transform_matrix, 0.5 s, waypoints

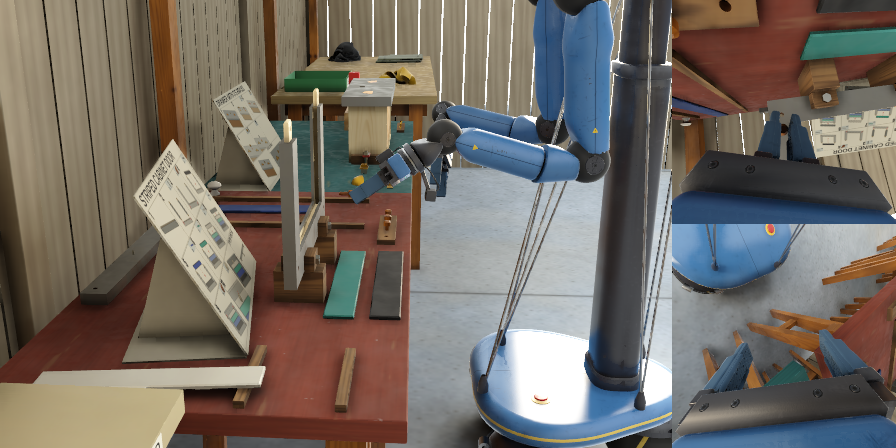R 341 -221 0, 8 56 -83, 19 81 56, 94. L 528 302 114, 82 17 -54, 0 95 31, 15. Base. Camera 403 1893 555, 10 -95 -30, -99 -10 -1
right matrix: -0.978 0.191 0.077 0.341 0.202 0.805 0.557 -0.221 0.044 0.561 -0.827 0.000; gripper: 0.094
left matrix: -0.571 0.002 0.821 0.528 0.254 0.951 0.174 0.302 -0.781 0.308 -0.544 0.114; gripper: 0.015
base: 0.000 0.000 0.000

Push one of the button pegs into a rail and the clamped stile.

right matrix: -0.978 0.191 0.077 0.341 0.201 0.805 0.558 -0.221 0.044 0.561 -0.827 0.000
left matrix: -0.571 0.005 0.821 0.544 0.254 0.952 0.171 0.305 -0.781 0.307 -0.545 0.106; gripper: 0.000
